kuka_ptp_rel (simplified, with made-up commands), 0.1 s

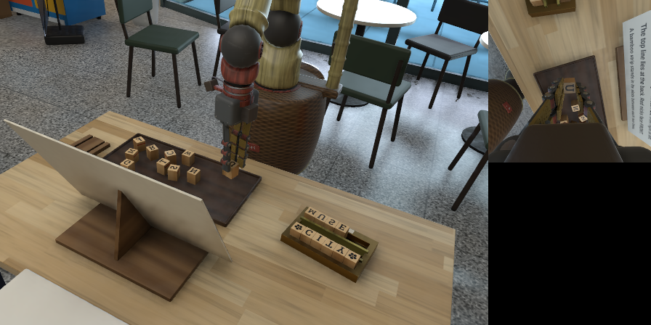R joints -10 9 33 90 -1 48 -64, 577 98 124, 0 -1 -100, 97 -26 1, 25. Torso joints 177. Base. Camera 1265 405 668, -75 -30 -59, -42 90 7

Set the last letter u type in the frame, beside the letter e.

PTP_REL {A1 -2.55, A2 1.30, A3 -0.51, A4 -1.37, A5 0.67, A6 0.83, A7 1.49}
GRIP(0.2)
